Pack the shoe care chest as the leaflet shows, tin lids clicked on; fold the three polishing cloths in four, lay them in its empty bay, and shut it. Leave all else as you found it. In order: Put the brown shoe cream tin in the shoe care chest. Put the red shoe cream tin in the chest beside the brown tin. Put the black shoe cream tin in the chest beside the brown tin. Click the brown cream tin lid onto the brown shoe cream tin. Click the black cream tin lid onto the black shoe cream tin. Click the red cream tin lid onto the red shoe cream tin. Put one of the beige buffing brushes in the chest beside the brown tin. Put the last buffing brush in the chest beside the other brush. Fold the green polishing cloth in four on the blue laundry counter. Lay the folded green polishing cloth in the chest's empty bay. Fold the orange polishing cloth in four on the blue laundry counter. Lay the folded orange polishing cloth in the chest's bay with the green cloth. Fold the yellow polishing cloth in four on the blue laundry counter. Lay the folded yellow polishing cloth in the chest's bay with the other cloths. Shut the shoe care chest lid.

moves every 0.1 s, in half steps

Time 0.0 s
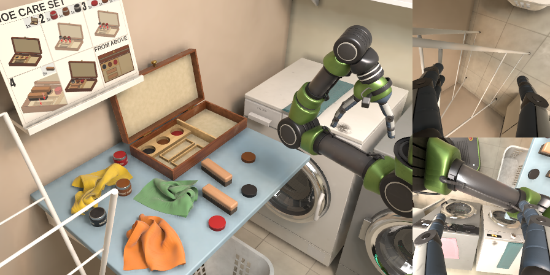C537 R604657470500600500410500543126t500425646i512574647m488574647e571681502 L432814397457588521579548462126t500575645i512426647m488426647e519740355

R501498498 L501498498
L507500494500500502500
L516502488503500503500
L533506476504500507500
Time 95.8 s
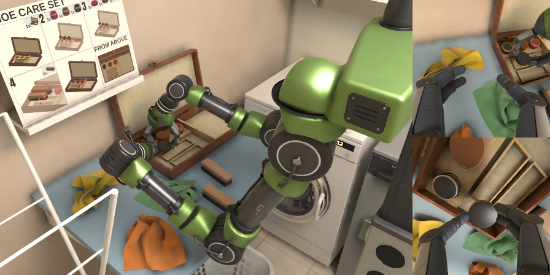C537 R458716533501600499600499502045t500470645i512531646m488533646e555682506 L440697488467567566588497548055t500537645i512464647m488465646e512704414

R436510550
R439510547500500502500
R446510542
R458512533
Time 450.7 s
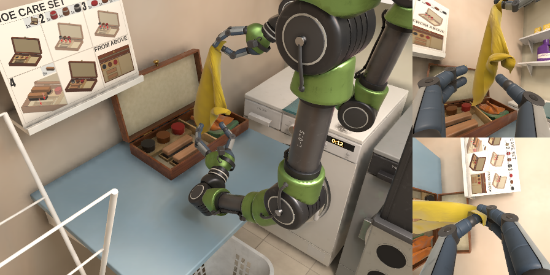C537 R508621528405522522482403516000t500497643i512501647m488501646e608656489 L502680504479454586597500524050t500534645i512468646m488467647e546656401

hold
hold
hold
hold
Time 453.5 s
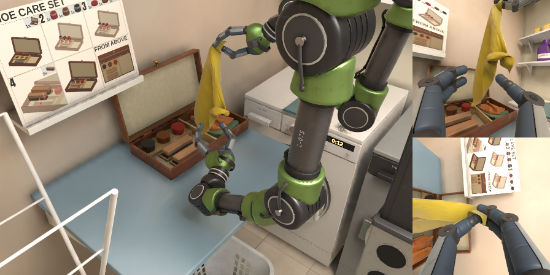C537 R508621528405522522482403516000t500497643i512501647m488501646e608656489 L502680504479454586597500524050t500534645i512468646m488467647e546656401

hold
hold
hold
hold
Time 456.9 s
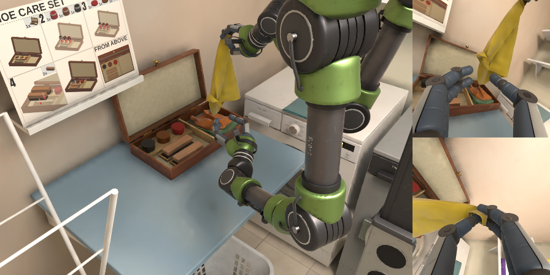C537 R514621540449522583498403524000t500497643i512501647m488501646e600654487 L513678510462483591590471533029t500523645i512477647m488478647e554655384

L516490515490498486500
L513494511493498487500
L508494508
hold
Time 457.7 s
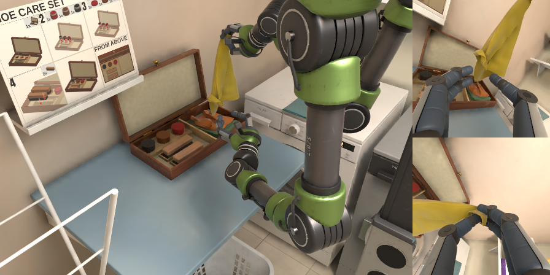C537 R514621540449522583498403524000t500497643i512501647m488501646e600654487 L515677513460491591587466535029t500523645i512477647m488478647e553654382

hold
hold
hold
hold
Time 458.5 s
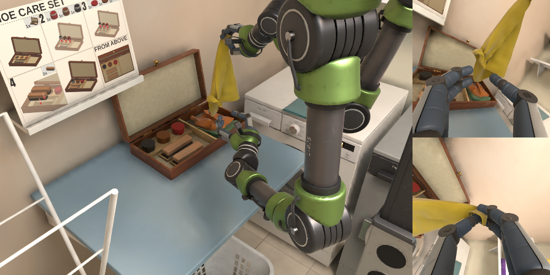C537 R514621540449522583498403524000t500497643i512501647m488501646e600654487 L515677513460491591587466535029t500523645i512477647m488478647e553654383

hold
hold
hold
hold
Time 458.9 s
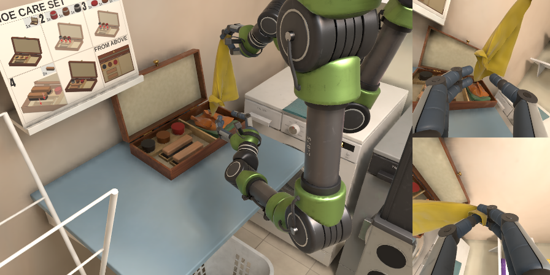C537 R514621540449522583498403524000t500497643i512501647m488501646e600654487 L515677513460491591587466535029t500523645i512477647m488478647e553654383

L502498501t500498500i500503500m500502500
L501498506498502500500t500494498i500506498m500505498
L501496514499506502500t500498500i500502500m500502500
L501494520497508503500t500493498i500506498m500506498
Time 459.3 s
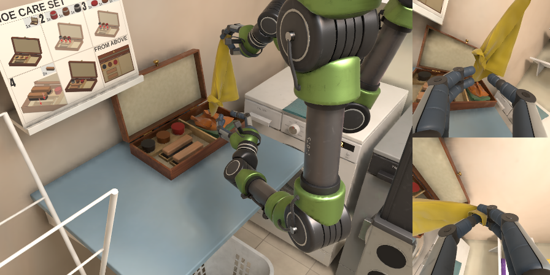C537 R514621540449522583498403524000t500497643i512501647m488501646e600654487 L515677514461491592588467534022t500520644i512481646m488481646e553655383

L500494525499510502500t500502501i500499501m500499501
L498492527499510502500t500502501
L498494525499508502500
L500494525499506502500
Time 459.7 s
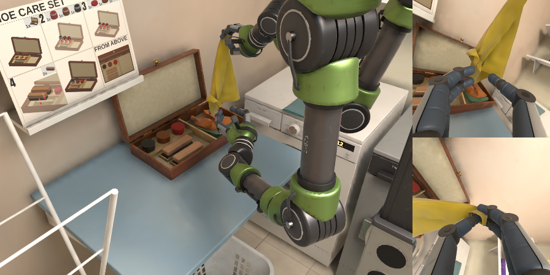C537 R514621540449522583498403524000t500497643i512501647m488501646e600654487 L515676519466491594590468530024t500521645i512481647m488480647e552655387

L499496521499504502500
L496496519
L496496517
L496496517
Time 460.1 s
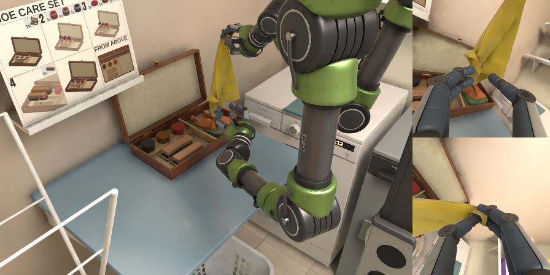C537 R514621540449522583498403524000t500497643i512501647m488501646e600654487 L514675522467492594591469529024t500521645i512481647m488480647e550656391

L497498513
L498498511
hold
hold
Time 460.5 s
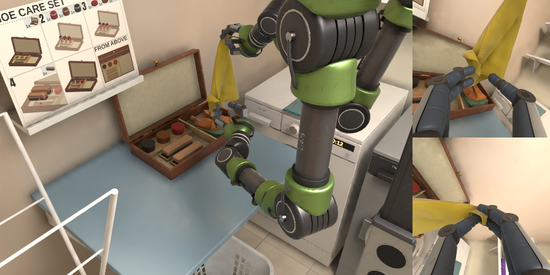C537 R514621540449522583498403524000t500497643i512501647m488501646e600654487 L514675524467492594591469529024t500521645i512481647m488480647e549656393

hold
hold
hold
hold
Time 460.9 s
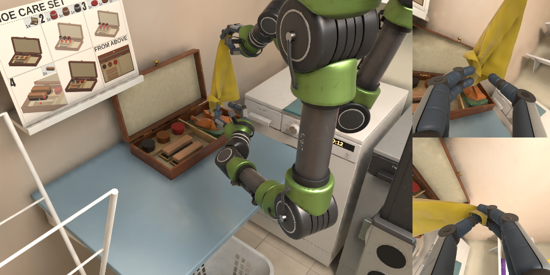C537 R514621540449522583498403524000t500497643i512501647m488501646e600654487 L514675524467492594591469529024t500521645i512481647m488480647e549656393

hold
hold
hold
hold
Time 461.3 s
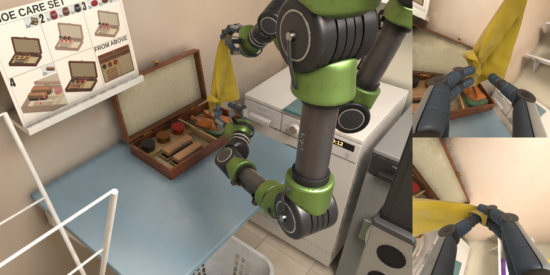C537 R514621540449522583498403524000t500497643i512501647m488501646e600654487 L514675524467492594591469529024t500521645i512481647m488480647e549656393

hold
hold
hold
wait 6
L501496498t500495500i500506500m500505500
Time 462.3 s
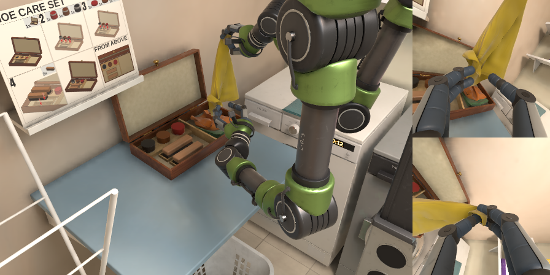C537 R514621540449522583498403524000t500497643i512501647m488501646e600654487 L514675524467492594591469529024t500521645i512481647m488480647e549656393

L500494498
L500494498t500495500m500505500
Lt500495500i500506500m500505500
Lt500495500i500506500m500505500
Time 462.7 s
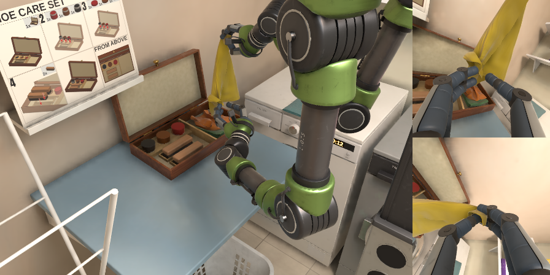C537 R514621540449522583498403524000t500497643i512501647m488501646e600654487 L513675524467492594591469529013t500516645i512486647m488485647e550656392

L501498498t500495500i500506500m500505500
Lt500495500i500506500m500505500
Lt500495500i500506500m500505500
Lt500495500i500506500m500505500
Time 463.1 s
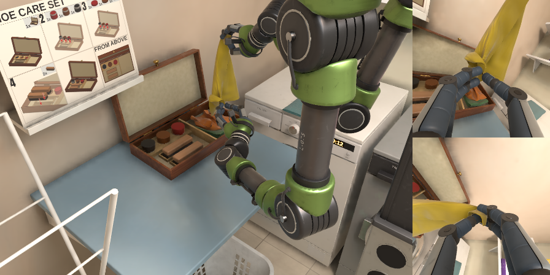C537 R514621540449522583498403524000t500497643i512501647m488501646e600654487 L513674524467492594591469529000t500509645i512494647m488492647e550656392

Lt500495500i500506500m500506500
Lt500495500i500505499m500506500
Lt500495500m500506500
Lt500495498i500506498m500504498
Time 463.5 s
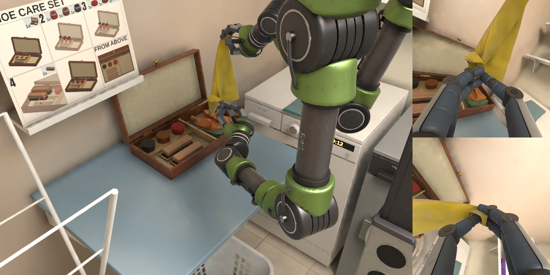C537 R514621540449522583498403524000t500497643i512501647m488501646e600654487 L513674524467492594591469529000t500506646i512497648m488496648e550656392

Lt500485492i500514494m500512494
Lt500476485i500521489m500519489
Lt500474483i500522487m500521488
Lt500476485m500519489
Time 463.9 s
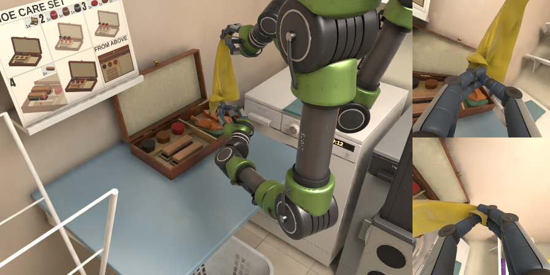C537 R514621540449522583498403524000t500497643i512501647m488501646e600654487 L513674524467492594591469529000t500501644i512500646m488499646e550656392

hold
hold
hold
hold
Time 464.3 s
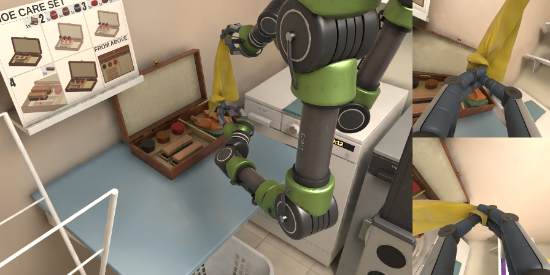C537 R514621540449522583498403524000t500497643i512501647m488501646e600654487 L513674524467492594591469529000t500501644i512501646m488499646e550656392

hold
hold
hold
hold
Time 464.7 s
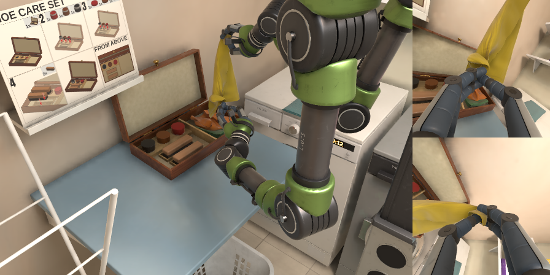C537 R514621540449522583498403524000t500497643i512501647m488501646e600654487 L513674524467492594591469529000t500501644i512501646m488499646e550656392

hold
hold
hold
hold
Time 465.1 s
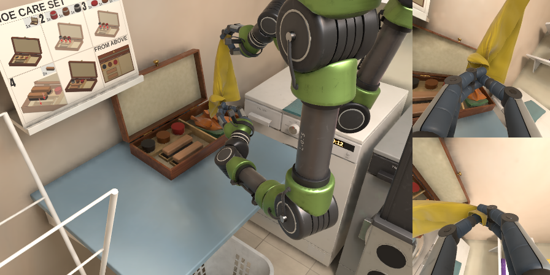C537 R514621540449522583498403524000t500497643i512501647m488501646e600654487 L513674524467492594591469529000t500501644i512501646m488499646e550656392

hold
hold
L501500498
L501504498
L501510496
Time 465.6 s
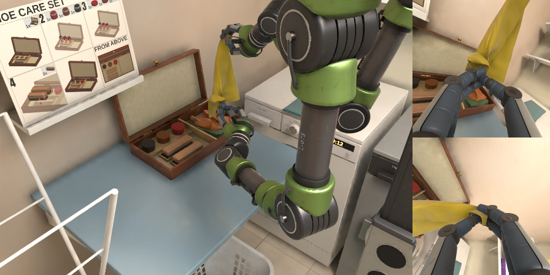C537 R514621540449522583498403524000t500497643i512501647m488501646e600654487 L513675524467492594591469529000t500501644i512501646m488499646e550656392

L503512495
L503514493
L503512493
L501514494
